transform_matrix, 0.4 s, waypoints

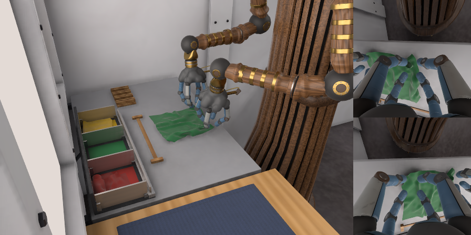R 345 -187 50, 0 22 -98, 70 69 16, 48, tips 0 -34 179, 34 0 179, 0 34 179, -33 0 178. L 343 -11 49, 0 -22 -98, -71 69 -16, 43, tips 0 31 179, 31 0 178, 0 -31 179, -31 0 178. Base. Camera 867 998 794, -29 -79 -54, -94 35 -2
right matrix: -0.712 0.703 0.002 0.345 0.686 0.694 0.217 -0.187 0.151 0.156 -0.976 0.050; gripper: 0.048; thumb: 0.000 -0.034 0.179; index: 0.034 0.000 0.179; middle: 0.000 0.034 0.179; ring: -0.033 0.000 0.178
left matrix: -0.707 -0.708 0.001 0.343 -0.691 0.689 -0.219 -0.011 0.154 -0.156 -0.976 0.049; gripper: 0.043; thumb: 0.000 0.031 0.179; index: 0.031 0.000 0.178; middle: 0.000 -0.031 0.179; ring: -0.031 0.000 0.178
base: 0.000 0.000 0.000

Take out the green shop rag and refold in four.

right matrix: -0.725 0.689 -0.010 0.418 0.642 0.681 0.352 -0.187 0.250 0.249 -0.936 0.089; gripper: 0.065; thumb: 0.000 -0.042 0.179; index: 0.042 0.000 0.179; middle: 0.000 0.043 0.179; ring: -0.042 0.000 0.179
left matrix: -0.696 -0.718 0.003 0.413 -0.675 0.653 -0.345 -0.013 0.246 -0.243 -0.939 0.089; gripper: 0.065; thumb: 0.000 0.043 0.179; index: 0.043 0.000 0.178; middle: 0.000 -0.042 0.179; ring: -0.043 0.000 0.178
